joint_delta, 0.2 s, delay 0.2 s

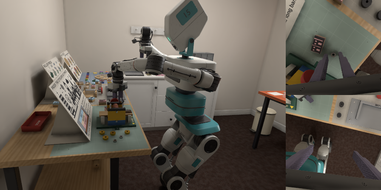R joints 138 57 -90 125 -44 105 -105, 262 -216 1082, 0 0 -100, 0 -100 0, 128. L joints 106 -1 -109 72 113 -77 15, 477 -50 872, 0 0 -100, -80 -60 0, 34. Torso joints 283. Base. Camera 676 1054 1327, -30 -90 -31, -95 29 5

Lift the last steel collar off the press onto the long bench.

R501499500499501501500500 L593522546476567404466500
